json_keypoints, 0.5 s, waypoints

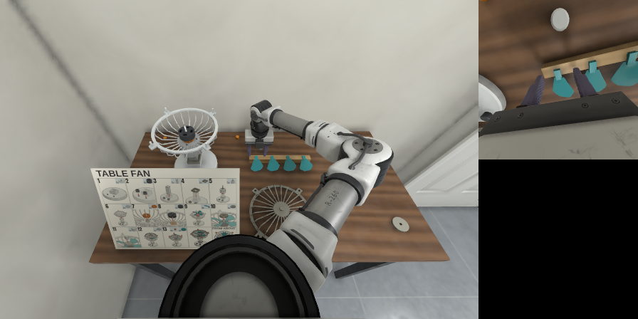R 788 -79 60, 0 0 -100, -1 -100 0, 57. Base. Head 0 52. Camera 245 0 697, 62 0 -78, 0 -100 0
{"arm": {"points": [787.9, -79.2, 180.3, 788.0, -41.0, 60.2, 787.0, -117.9, 60.3]}, "base": [0.0, 0.0, 0.000], "head": [-0.001, 0.900]}

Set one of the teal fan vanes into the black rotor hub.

{"arm": {"points": [786.9, -78.4, 160.5, 786.7, -54.4, 40.5, 786.4, -102.9, 40.5]}, "head": [-0.003, 0.898]}
